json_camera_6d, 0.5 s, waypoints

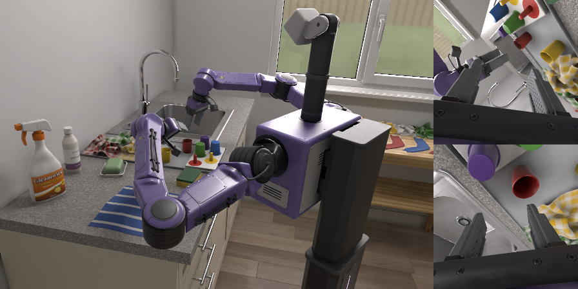R -103 -86 1465, -28 80 54, -56 32 -76, 60. L -143 -35 1201, 27 5 96, -82 53 20, 66. Base. Camera 1555, 4 -91 -41
{"right": {"position": [-0.103, -0.086, 1.465], "rotation": [0.779, 0.514, -0.358, -0.561, 0.319, -0.764], "gripper": 0.060}, "left": {"position": [-0.143, -0.035, 1.201], "rotation": [0.500, 0.845, -0.191, -0.821, 0.533, 0.205], "gripper": 0.066}, "base": [0.000, 0.000, 0.000]}

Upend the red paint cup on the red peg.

{"right": {"position": [-0.127, -0.052, 1.445], "rotation": [0.789, 0.510, -0.343, -0.546, 0.324, -0.773], "gripper": 0.060}, "left": {"position": [-0.153, -0.032, 1.178], "rotation": [0.400, 0.916, -0.014, -0.809, 0.360, 0.465], "gripper": 0.066}, "base": [0.000, 0.000, 0.000]}
